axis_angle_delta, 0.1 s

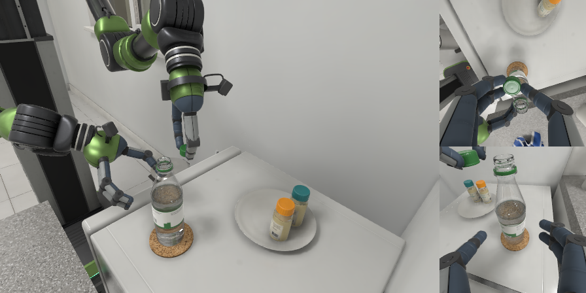R 705 40 133, 82 26 -51, 30 -95 0, 88, tips 0 -53 146, 12 52 147, -12 52 147. L 764 113 228, 0 0 -100, 90 -44 0, 23, tips 0 21 145, 12 -19 146, -12 -19 146. Camera 1099 -139 495, -59 60 -53, 69 72 5

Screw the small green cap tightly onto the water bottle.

right position: 2.8 1.4 -3.4; rotation: 0.25 -0.97 0.00 0.5; gripper: 8.8; thumb: 0.0 0.0 0.0; index: 0.0 0.0 0.0; middle: 0.0 0.0 0.0
left position: -0.2 -3.0 3.8; rotation: -0.01 0.06 1.00 1.0; gripper: 0.8; thumb: 0.0 -1.4 -0.5; index: 0.0 1.1 -0.4; middle: 0.0 1.1 -0.4
